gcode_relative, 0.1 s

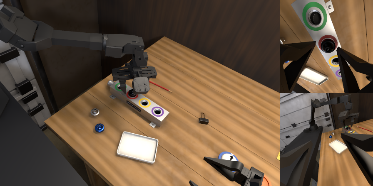R 340 -217 195, -6 99 -11, 100 6 -3, 66. L 491 127 62, -3 0 -100, 82 -58 -2, 49. Camera 113 -192 610, 53 40 -74, 68 -73 9

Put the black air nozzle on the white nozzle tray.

T2 G91 G1 X0.3 Y-0.2 Z-3.9 A-0.3 B-0.2 C-10.5 S48.6
